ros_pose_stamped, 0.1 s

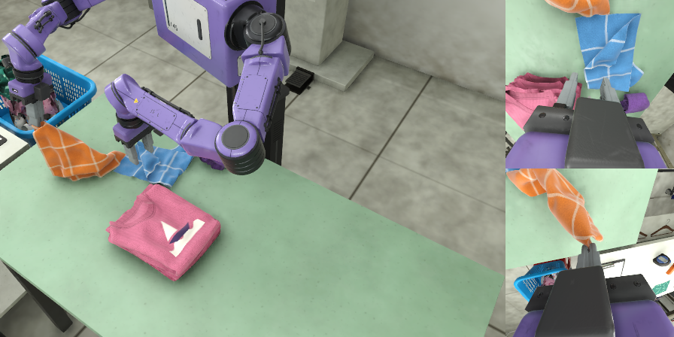R 546 -126 986, 25 7 -97, 90 36 25, 2. L 377 83 902, 0 0 -100, -98 -18 0, 45. Base. Camera 720 919 1835, -43 -48 -76, -74 67 0
right_pose: {position: {x: 0.5461, y: -0.1261, z: 0.9857}, orientation: {x: 0.556, y: 0.821, z: 0.098, w: 0.083}}
right_gripper: {position: 0.0022}
left_pose: {position: {x: 0.3773, y: 0.0826, z: 0.9019}, orientation: {x: 0.767, y: -0.642, z: 0.001, w: 0.002}}
left_gripper: {position: 0.0446}
base: {forward: 0.0000, left: 0.0000, turn_left: 0.000}

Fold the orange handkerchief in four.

right_pose: {position: {x: 0.5454, y: -0.1462, z: 0.9692}, orientation: {x: 0.571, y: 0.810, z: 0.101, w: 0.085}}
right_gripper: {position: 0.0000}
left_pose: {position: {x: 0.3772, y: 0.0826, z: 0.9019}, orientation: {x: 0.767, y: -0.642, z: 0.001, w: 0.002}}
